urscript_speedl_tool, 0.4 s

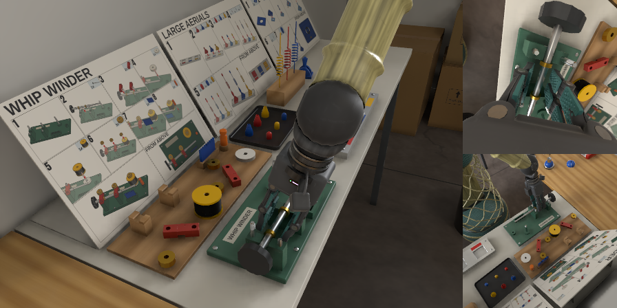R 55 473 509, -27 95 14, -84 -30 45, 32. Camera 537, -3 55 84, 100 5 0

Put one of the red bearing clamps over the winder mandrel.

speedl(in_tool([0.011, 0.081, -0.121, 0.01, 0.04, 0.26]), a=5)
rq_move(173)
